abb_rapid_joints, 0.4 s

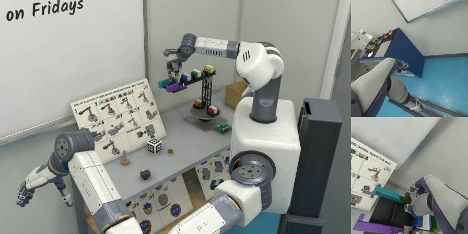R joints 29 105 -26 94 76 -67 51, 446 -659 293, 0 0 -100, 67 -74 0, 8, tips 10 30 125, 20 62 126, 6 45 70, -10 41 62, -21 41 56. L joints 80 55 -52 100 65 -91 36, 599 309 332, 0 0 -100, -100 0 0, 96, tips 15 12 123, 21 -106 124, 4 -106 125, -13 -107 122, -28 -104 102. Torso joints 630. Base. Camera 121 1047 1039, 16 -86 -48, -98 -19 1
T_ROB_R: MoveAbsJ [28.8,105.2,-26.3,94.1,75.6,-67.1,50.5], vmax, fine, tool0;
T_ROB_R: g_MoveTo 8.4;
T_ROB_R: Set_thumb [10.1,29.7,124.8];
T_ROB_R: Set_index [20.2,61.6,126.3];
T_ROB_R: Set_middle [6.3,44.7,69.7];
T_ROB_R: Set_ring [-9.8,41.1,61.6];
T_ROB_R: Set_little [-21.2,40.8,56.0];
T_ROB_L: MoveAbsJ [80.1,55.3,-52.4,99.6,65.2,-90.7,35.6], vmax, fine, tool0;
T_ROB_L: g_MoveTo 96.0;
T_ROB_L: Set_thumb [15.1,12.0,123.1];
T_ROB_L: Set_index [21.1,-105.6,124.2];
T_ROB_L: Set_middle [4.0,-106.2,125.3];
T_ROB_L: Set_ring [-12.5,-106.9,121.5];
T_ROB_L: Set_little [-28.1,-104.4,102.2];
Set_torso [630.2];
Set_base [0.0,0.0,0.0];

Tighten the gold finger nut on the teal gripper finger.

T_ROB_R: MoveAbsJ [28.8,105.2,-26.3,94.1,75.6,-67.1,50.6], vmax, fine, tool0;
T_ROB_R: g_MoveTo 11.8;
T_ROB_R: Set_thumb [16.4,26.0,124.7];
T_ROB_R: Set_index [14.5,66.4,126.2];
T_ROB_R: Set_middle [6.3,44.7,69.0];
T_ROB_R: Set_ring [-9.9,41.1,62.5];
T_ROB_R: Set_little [-21.6,40.9,55.3];
